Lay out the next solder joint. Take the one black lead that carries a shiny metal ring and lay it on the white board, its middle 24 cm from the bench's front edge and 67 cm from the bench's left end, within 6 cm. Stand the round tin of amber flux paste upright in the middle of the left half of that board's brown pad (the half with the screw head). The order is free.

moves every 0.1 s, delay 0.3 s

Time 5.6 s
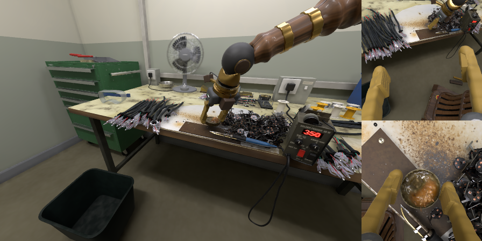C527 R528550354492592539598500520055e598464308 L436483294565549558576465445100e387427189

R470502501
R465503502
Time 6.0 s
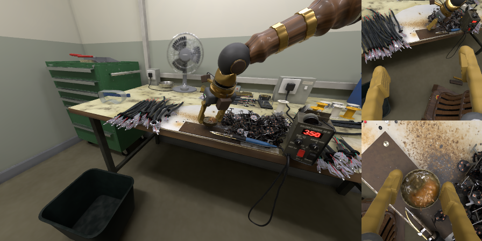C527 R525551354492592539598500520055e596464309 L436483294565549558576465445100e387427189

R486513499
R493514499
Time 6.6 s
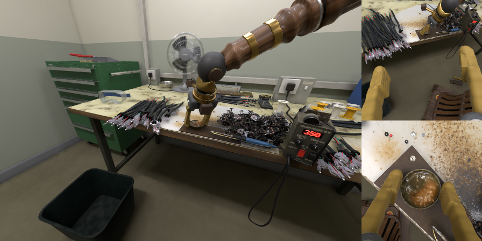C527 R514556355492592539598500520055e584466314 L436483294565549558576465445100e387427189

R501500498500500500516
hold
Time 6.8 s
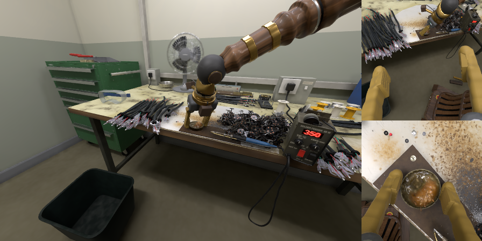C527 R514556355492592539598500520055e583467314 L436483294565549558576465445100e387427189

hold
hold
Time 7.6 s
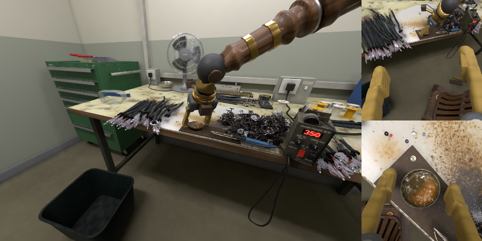C527 R514555355492591540598500519072e583466314 L436483294565549558576465445100e387427189

R488479517503520505500
R487485520504522505500
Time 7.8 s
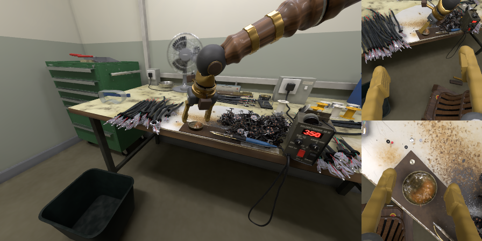C527 R513550356493591541599502514072e584464313 L436483294565549558576465445100e387427189

R486488521504522506500
R487490521504521506500
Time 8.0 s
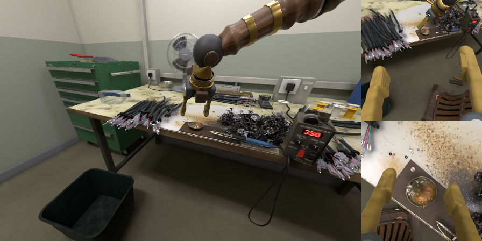C527 R512545359494590543600505503072e583462313 L436483294565549558576465445100e387427189

R488490520504519505500
R490492515503515504500
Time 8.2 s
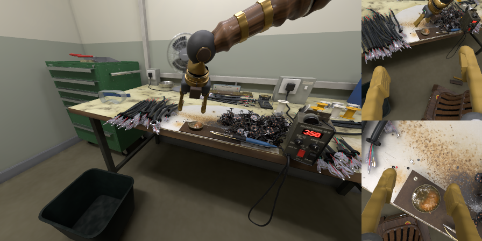C527 R509543362497589545599507491072e579461314 L436483294565549558576465445100e387427189

R493494511502511503500
R496496505502507502500
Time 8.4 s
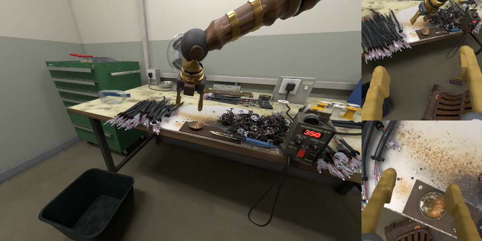C527 R507541366500588547597511479072e576461315 L436483294565549558576465445100e387427189

R499498502
hold
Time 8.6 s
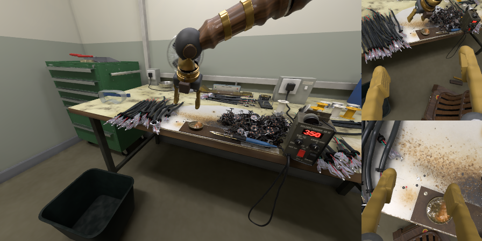C527 R505540369502587549595514471072e572461315 L436483294565549558576465445100e387427189

R501499498500500500500
hold
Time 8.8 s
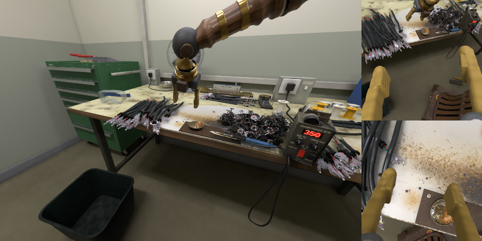C527 R504539370503587549593515467072e570462316 L436483294565549558576465445100e387427189

hold
hold
R490500502500500500460
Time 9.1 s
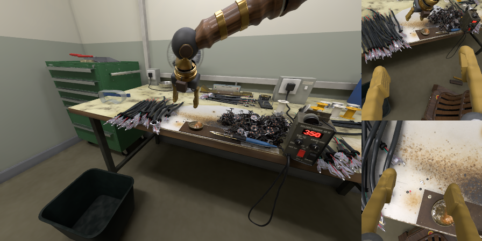C527 R504539370503587550593515467072e570462316 L436483294565549558576465445100e387427189

R478501506500500500460
R461503512500500500460
R450503515500500500460
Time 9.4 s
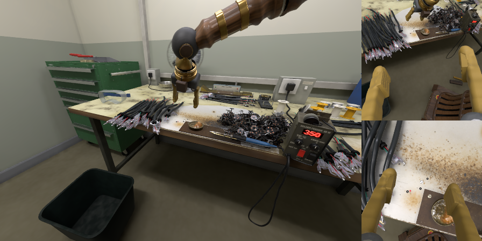C527 R504539370503587549593515467072e570462316 L436483294565549558576465445100e387427189

R445504516
R446503514
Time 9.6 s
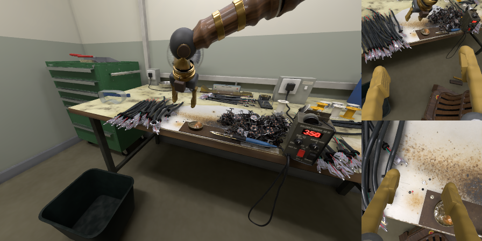C527 R501540371503587549593515467055e567462316 L436483294565549558576465445100e387427189

R456503510
R467501507
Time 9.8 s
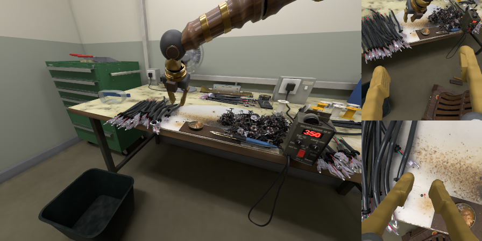C527 R494540374503587549593515467015e559464316 L436483294565549558576465445100e387427189

R481500503
hold
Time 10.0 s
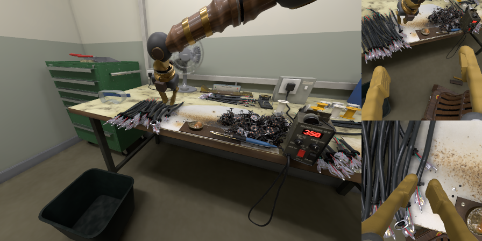C527 R485541377504587549593515467015e549467316 L436483294565549558576465445100e387427189

hold
hold
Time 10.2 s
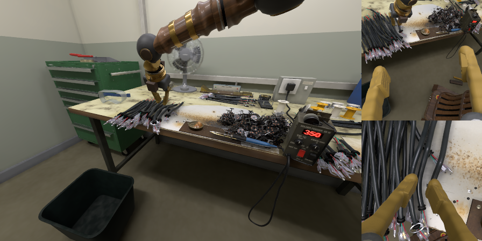C527 R478542379504587549593515467015e541469314 L436483294565549558576465445100e387427189

hold
hold
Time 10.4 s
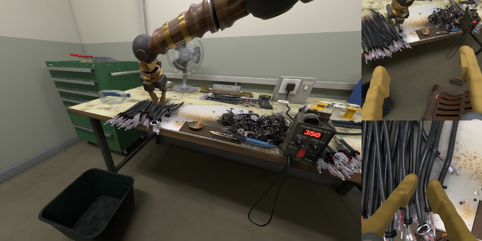C527 R476542379503587549593515467015e538470313 L436483294565549558576465445100e387427189

hold
R501498498
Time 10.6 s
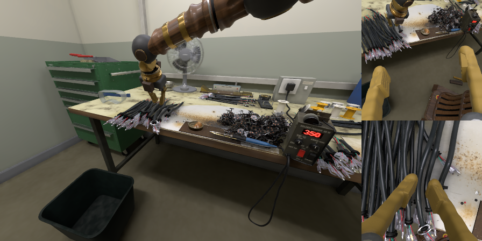C527 R475542379503587549593515467015e538470313 L436483294565549558576465445100e387427189

hold
R501498498
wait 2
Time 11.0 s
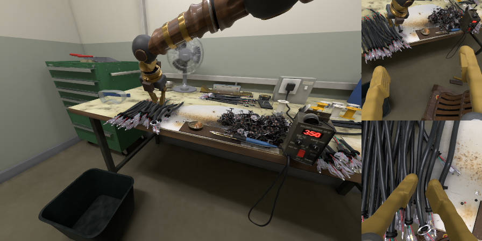C527 R475542380503587549593515467015e538470313 L436483294565549558576465445100e387427189

R502508501500499499500
R501518505501498497500
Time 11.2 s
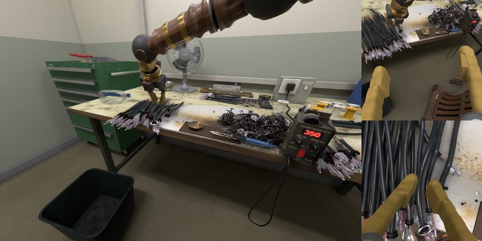C527 R475542380503587549593515467015e538470313 L436483294565549558576465445100e387427189

R502525508501497497500
R502524509501498497500
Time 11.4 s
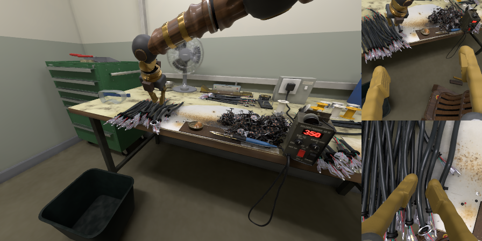C527 R475542380503587549593515467015e538470313 L436483294565549558576465445100e387427189

R503520507
R504516505
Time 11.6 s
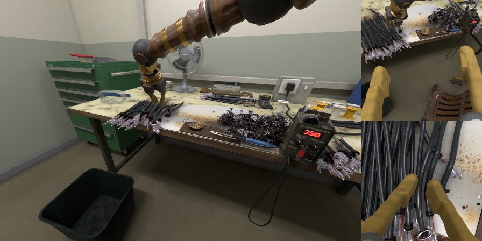C527 R475545381504587549594514468015e536472313 L436483294565549558576465445100e387427189

R504510501
hold
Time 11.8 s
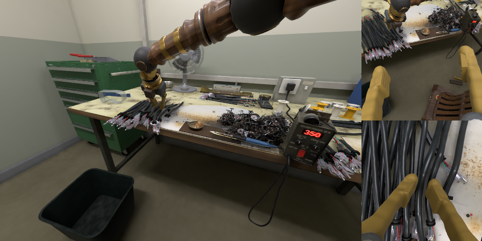C527 R475550384505587549594512469015e534476312 L436483294565549558576465445100e387427189

R503500495501499500500
hold
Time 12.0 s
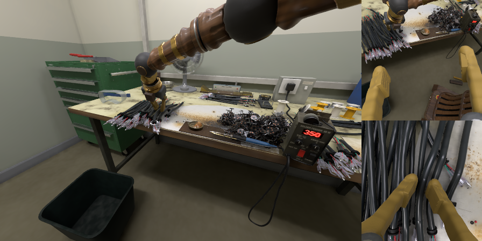C527 R475553385505587549594512469014e531480311 L436483294565549558576465445100e387427189

hold
R504497494
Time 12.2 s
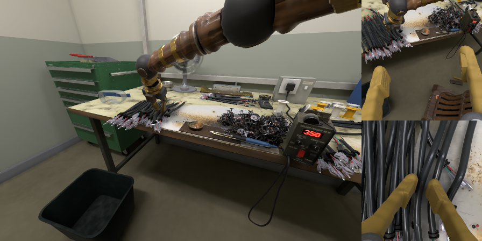C527 R475554386505587549594512469014e530481310 L436483294565549558576465445100e387427189

hold
hold
